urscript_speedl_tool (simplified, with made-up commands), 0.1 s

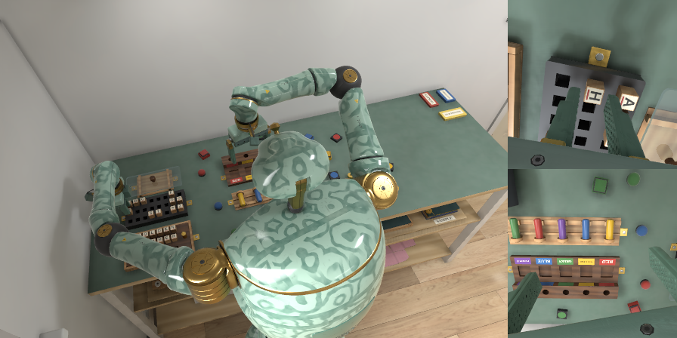R -64 820 742, 0 100 0, -89 0 -46, 110. L -550 1074 714, 0 100 0, -23 0 97, 26. Base. Camera 1140, -5 77 63, 100 6 0

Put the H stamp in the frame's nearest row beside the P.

right: speedl(in_tool([0.000, 0.000, 0.000, 0.00, 0.00, 0.00]), a=5)
right: rq_move(0)
left: speedl(in_tool([-0.003, 0.002, 0.054, 0.00, 0.00, 0.00]), a=5)
left: rq_move(194)
set_base([0.000, 0.000, 0.00])
